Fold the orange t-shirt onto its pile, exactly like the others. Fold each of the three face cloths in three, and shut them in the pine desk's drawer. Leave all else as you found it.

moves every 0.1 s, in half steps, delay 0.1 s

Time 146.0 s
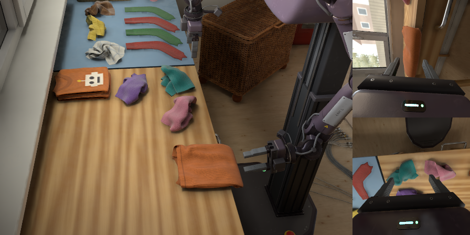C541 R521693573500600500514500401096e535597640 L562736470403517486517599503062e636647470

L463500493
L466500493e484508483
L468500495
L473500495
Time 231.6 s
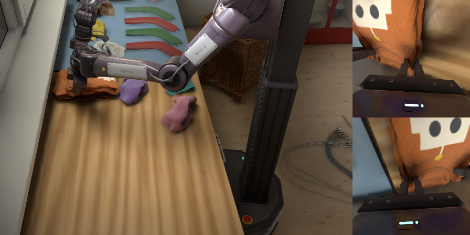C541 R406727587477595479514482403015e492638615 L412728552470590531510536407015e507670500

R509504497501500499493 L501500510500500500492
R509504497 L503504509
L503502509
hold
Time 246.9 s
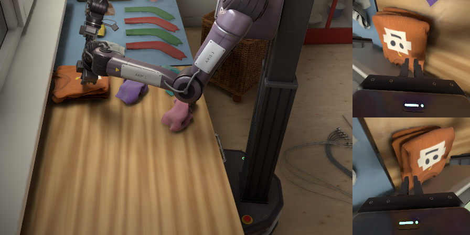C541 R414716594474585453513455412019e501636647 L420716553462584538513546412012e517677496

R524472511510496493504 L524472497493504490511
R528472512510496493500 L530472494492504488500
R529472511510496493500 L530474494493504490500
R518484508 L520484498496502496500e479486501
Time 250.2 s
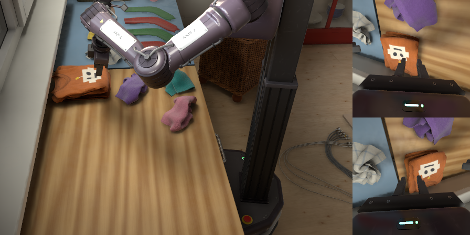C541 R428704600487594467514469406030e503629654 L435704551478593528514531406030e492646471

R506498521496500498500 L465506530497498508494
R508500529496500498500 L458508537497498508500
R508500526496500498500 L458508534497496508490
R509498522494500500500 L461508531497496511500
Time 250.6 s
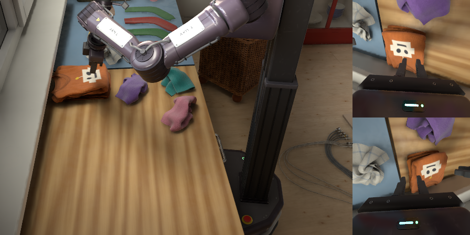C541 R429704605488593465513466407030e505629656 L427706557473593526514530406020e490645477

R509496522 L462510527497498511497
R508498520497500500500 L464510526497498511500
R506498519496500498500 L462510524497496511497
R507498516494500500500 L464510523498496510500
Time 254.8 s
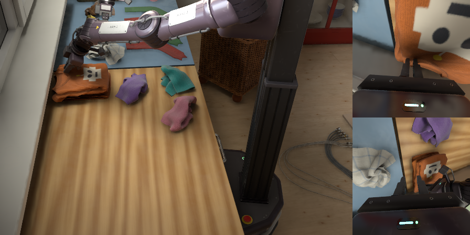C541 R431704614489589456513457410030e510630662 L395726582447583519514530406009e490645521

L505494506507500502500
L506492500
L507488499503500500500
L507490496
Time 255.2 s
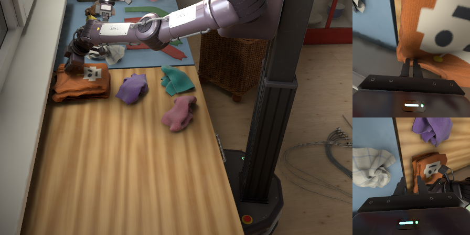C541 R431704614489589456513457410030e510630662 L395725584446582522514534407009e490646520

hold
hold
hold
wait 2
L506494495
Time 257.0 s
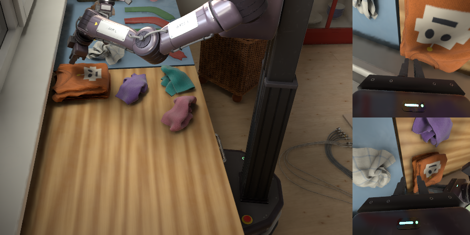C541 R431704614489589456513457410030e510630662 L404712580453585523514533406018e489650506

L541474470499504487503
L545476466499504487500
L546480462499504487503e501502477
L549482459499504487500
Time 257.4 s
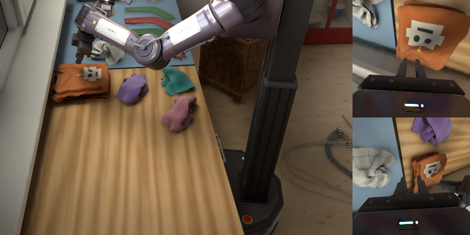C541 R431704614489589456513457410030e510630662 L412707574462590523514530406024e490652500

L552482456498504486503
L558484454498504486500
L561484451499504484503
L563488447499504484500e496484452
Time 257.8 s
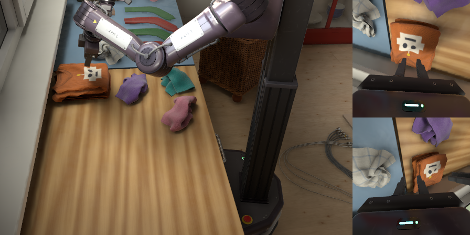C541 R431704614489589456513457410030e510630662 L424704564471593523514528405030e492654493

L561490448499504487500e481454427
L541494465499502490500e485460449
L517500486e492482486
hold
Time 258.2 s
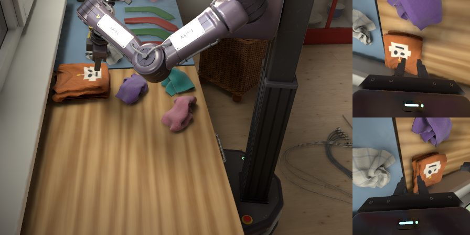C541 R431704614489589456513457410030e510630662 L434702556479595523514526404030e490649481

hold
hold
hold
hold
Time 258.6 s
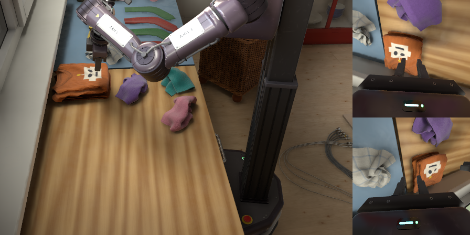C541 R431704614489589456513457410030e510630662 L434702556479595523514526404030e490649481

hold
L501500499
hold
hold
hold
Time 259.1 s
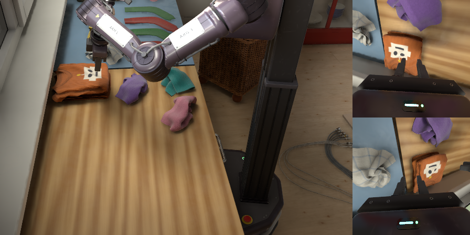C541 R431704614489589456513457410030e510630662 L433703556479595523514526404030e490649481

R511498495503484503500 L507498499497514503500e493488498
R519500491505470506500 L511500500494526503500e487476495
R520500489507466507500 L511500500496530501500e485470495
R522500491507466507503e488482493 L513500499494532500503e486470497
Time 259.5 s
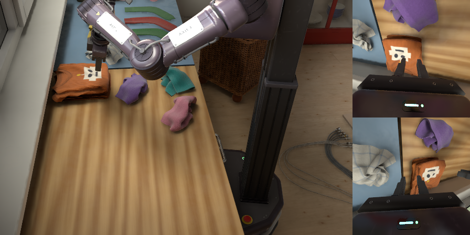C541 R433704613493590457527460412030e509629661 L435703556481596523501523403030e489646480

R523500492507466507500e489482494 L513500499493532501500e484470498
R521498494507466507500e489488491 L513500499494532503500e486470500
R522498491507466507500e488490490 L513500499496532501500e486470500
R520500489507466507500e488484490 L511500500496530501500e486468502
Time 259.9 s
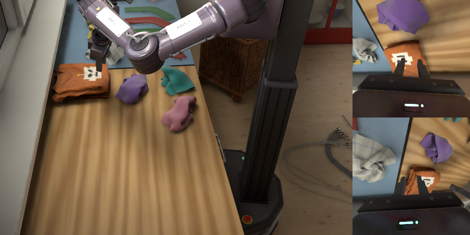C541 R437704611499592461551467421032e508626661 L437703556486596522477519404033e486640479

R522500491505466506500e488484490 L513500499493530501500e486466505
R520498492505468506500e488482490 L514500500493532501500e486468508
R520500492507468507500 L514500500496532501500e487470509
R522500491507466507500 L513500502496530501500e487470512
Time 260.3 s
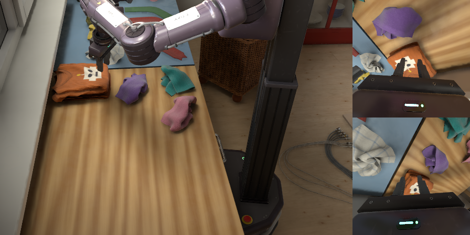C541 R442705610504594466573474437033e506621660 L440704557491597521452514413033e483631479

R522500491507466507500e488484490 L511500500494530503500e487468512
R522500491507466507503e486478488 L513500499493532501503e488470514
R522498491507466507500e488480490 L514500500494532500500e491478517
R522498491507466507500 L514500500496530501500e493480512
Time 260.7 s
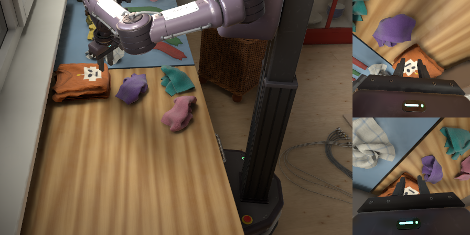C541 R445705608507596471587480455033e505618660 L442704557494598518435510425033e481626480

R522500491507466507500 L513500499494530503500e492484515
R519500491505466506500 L513500499493532501500e492486521
R520500492507466504500 L513502502493532501500e494482520
R520500492507468507500 L511502500494530503500e492474518
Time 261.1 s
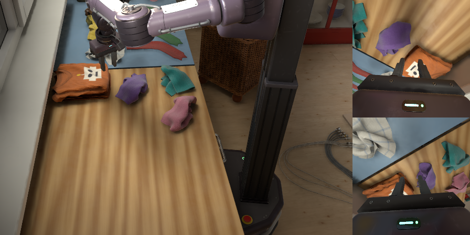C541 R449705606509597478597487478036e504616659 L444704557497599515419506442036e480622483

R522500491507468507500e492482491 L513500499496530501500
R523500492507466507500e492482491 L513498499494532500500
R520498489507466507500e490490490 L513500499493532501500
R522500491507466507503 L511502500494530503503
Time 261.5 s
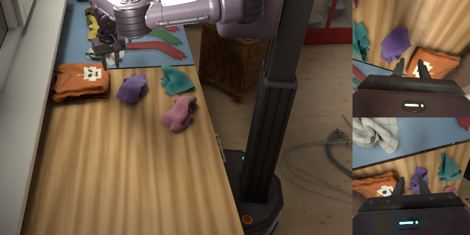C541 R454705605508599485600493503036e503612658 L446705558499599511407503463036e478618486

R520500492507466507500 L513502502494530503500e495482521
R520500492505466506500 L514500500493532501500e495476524
R520500492505466506500 L513498499494532503500e494476522
R522500491507468507500 L513500499496530501500e498486516
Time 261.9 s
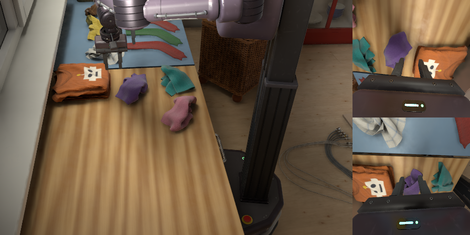C541 R458706603506599491596497529039e503611658 L448705558500600506401501486039e478614489

R520498489507468507500 L511502500494530500500e496492523
R522500491507466507500 L511502500493530501500e498486527
R520500492507466507500 L513500499494530503500e497482520
R519498494505468506500 L513498499496530501500e498486516
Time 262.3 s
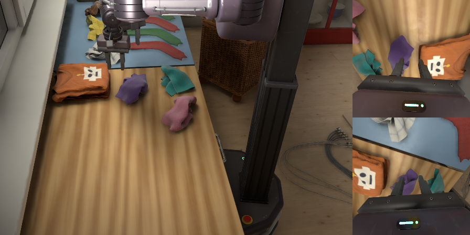C541 R462706601502600498585500552039e503610657 L451706558500600502400500509039e477610493

R514500495504480504500 L510502499497518500500e498496513
R506500497501494501500 Le498502507
R500498497
hold
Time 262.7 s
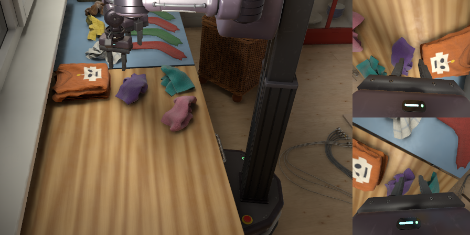C541 R464706601500600500578500562039e502608657 L452706558500600500402500520039e477608495

hold
hold
R502506496500486500500 L503500497501498501500
R500514494500470500500 L503502494503494500500
R500518492500464500500 L503504492506490500500
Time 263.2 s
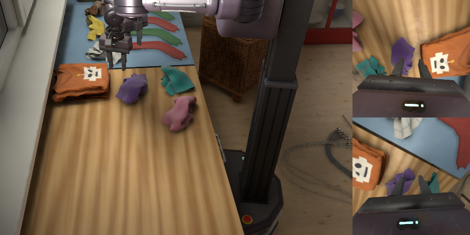C541 R463707600500600500573500568039e501609656 L452706558499600500402499519039e477609494

R502518493500464500497 L505506490506490500500
R502518493501464501500 L505506490504492499500
R500518492501464501500 L504504493503492500500
R502520493500466500500 L504504496504490502500
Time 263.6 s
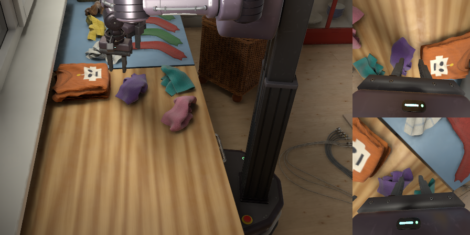C541 R463711599500600500555500584039e500609654 L452708557500600504401499513039e477610491

R502520493500466500500 L504504493506490500497
R502518493500464500500 L503504492504490499500
R500520492500464500497 L503504492504492499500
R503520492500466500500 L504504493506492500500
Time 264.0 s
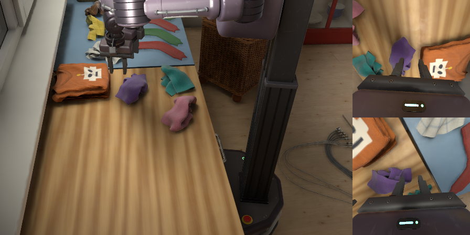C541 R463716598500600500530500595036e499611652 L453709556499600507400499505039e478612487

R503520492500466500500e486502480 L504506493504492502500
R503520492500464500500e485500478 L503506492503490500500
R502520493500466500500 L504504493504490499500
R502520493500474500500 L503504494506492500500
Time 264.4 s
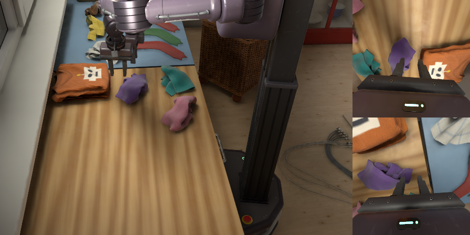C541 R463721596500600500500500600033e496611648 L453711554499599510400499497036e479614483

R504522493500482500500 L503504494504492502497
R503522492499486501500 L504504493503492500500
R503524492499488501500 L504504493504492499500
R503526492500488500500 L503506494506490500500
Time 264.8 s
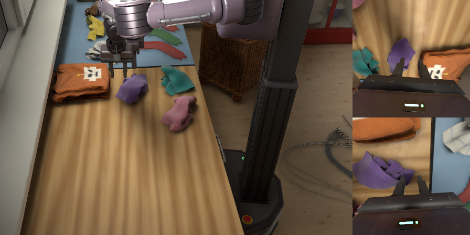C541 R463726594500600500487500599033e495613646 L453712553498599513400499492036e479615480

R503524492501486501500 L504506493506490500500
R505524490501486501500 L503504492504492499500
R505524490500488500500 L503504494503492500500
R503514494500492500500 L503502497
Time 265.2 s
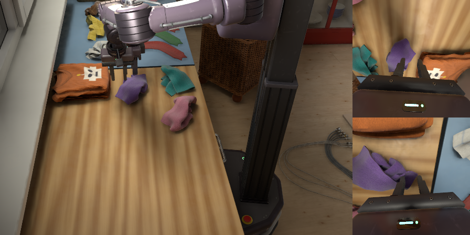C541 R464732592500600500477500597033e494616643 L454713552498599516401500485033e481617476

hold
hold
hold
hold
hold
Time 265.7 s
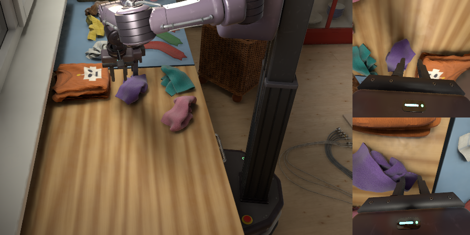C541 R464734592500600500474500596033e493617641 L454713551497599517401500483033e481617476

hold
L501500501
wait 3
R501504507
R501508513
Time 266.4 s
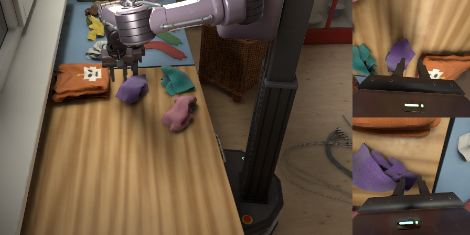C541 R464734592500600500474500596033e493617641 L454714551497599517401500483033e481617476

R502512511
R503512506
R503512500e506522503
R501510499499500501500e506526503
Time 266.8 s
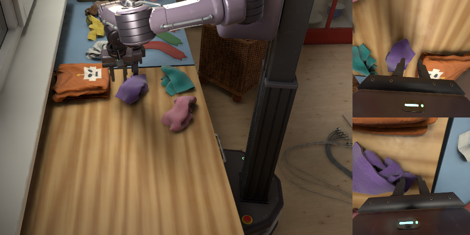C541 R464737594500600500474500596033e494620643 L454714551497599517401500483033e481617476

hold
R503502500
hold
hold
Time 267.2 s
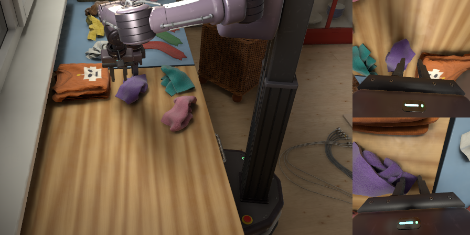C541 R464738594500600500474500597033e495621643 L454714551497599517401500483033e481617476

hold
R501500499
R500502500
R503502500
R503502500
hold
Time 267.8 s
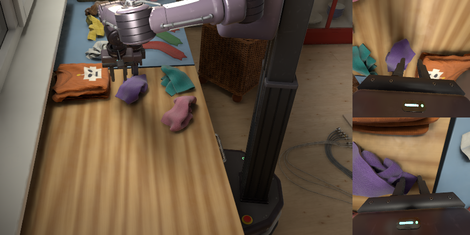C541 R464738594500600500474500596033e495622643 L454714551497599517401500483033e481617476

R503502500
R503504500
hold
hold
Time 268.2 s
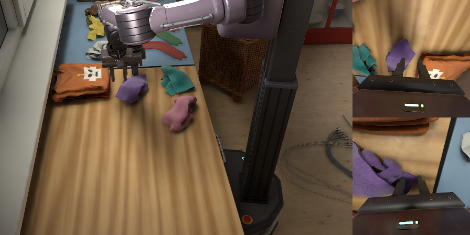C541 R464739594500600499474500597033e495622643 L454714551497599517401500483033e481617476

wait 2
R503504500501500499495
R503504497
R504502496500500500490
R503502494
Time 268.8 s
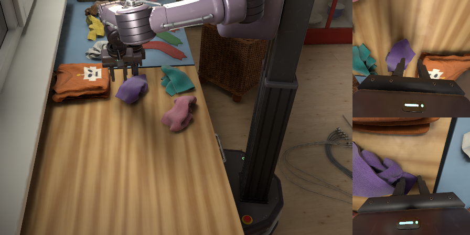C541 R464739594500600500474500596033e495622643 L454714551497599517401500483033e481617476

R503504494500500500490 L501498499
R503504497500500500496
R503502494500500500492
hold
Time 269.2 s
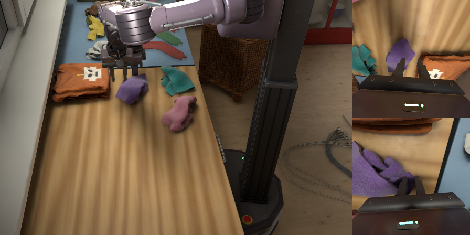C541 R464739592500600499474501596014e494622642 L454714551497599517401500483033e481617476

R503504494501500501493
R504504493501500501493
R504506493500500500495
hold
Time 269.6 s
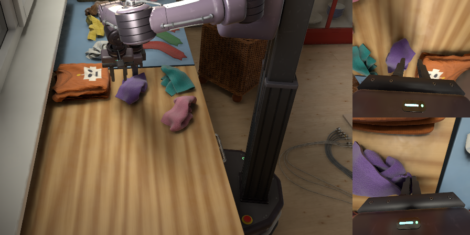C541 R464739591499600500474500596000e494623642 L454714551497599517401500483033e481617476

R504504499
hold
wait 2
R504504502
R501504507
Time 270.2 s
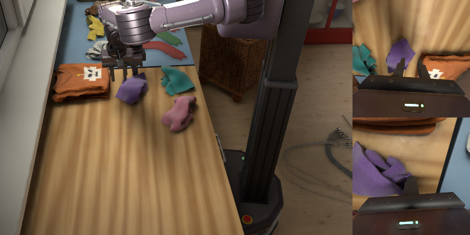C541 R464739591500600500474500596000e494623641 L454714551497599517401500483033e481617476

R500506514
R498506521
R496504523
R496504523
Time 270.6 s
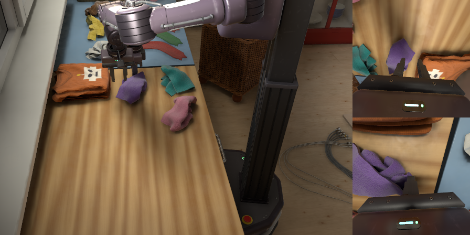C541 R464739593500600499473501596000e495622643 L454714551497599517401500483033e481617476

R496506523
R498506524
R498504521
R498504518
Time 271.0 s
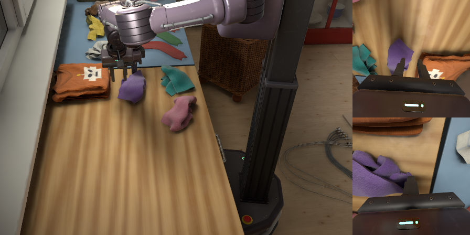C541 R463739597500600499473501596000e496622645 L454714551497599517401500483033e481617476

R498506516
hold
hold
hold
R501504504499502499500
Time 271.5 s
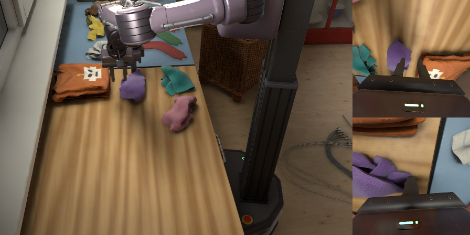C541 R462739599500600499473501596000e496622646 L454714551497599517401500483033e481617476

R501504504492502497500
R503504500489500497514
R506504495
R506504489497500500521
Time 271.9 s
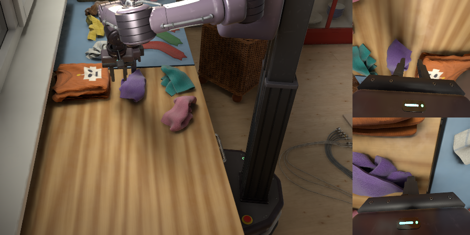C541 R462739599502600493474507596000e497622648 L454714551497599517401500483033e481617476

R507504488
R506502489500500500528
R506502489
R505504490500500500529
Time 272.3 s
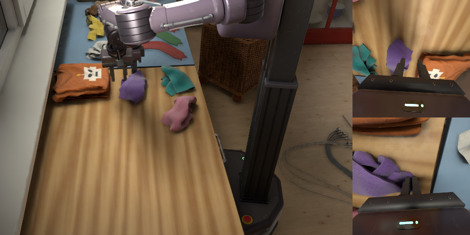C541 R463739597502600493474507596013e497622648 L454714551497599517401500483033e481617476

R504504493
R504504496500500500508
R504504493
R504504496
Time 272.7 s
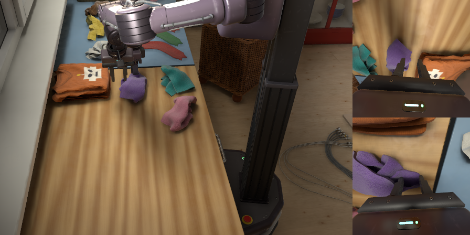C541 R463739595501600493474507596042e497622647 L454714551497599517401500483033e481617476

hold
R504504496503500500500
R504506496510500502500
R504506499511500503500
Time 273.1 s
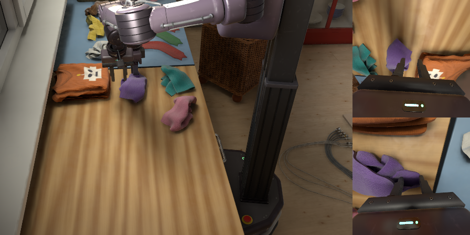C541 R463739595501600495474505596042e496622646 L454714551497599517401500483033e481617476

hold
R504504499
hold
hold
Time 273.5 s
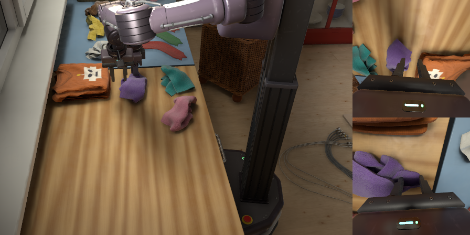C541 R463739595500600500474500597042e495622644 L454714551497599517401500483033e481617476

hold
R504504499501500499495
hold
hold
R503506497
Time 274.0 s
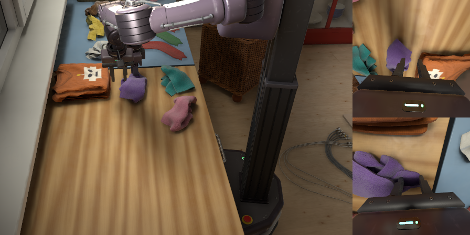C541 R463739595500600500474500597042e495622643 L454714551497599517401500483033e481617476

hold
hold
R504506499500500500496
hold
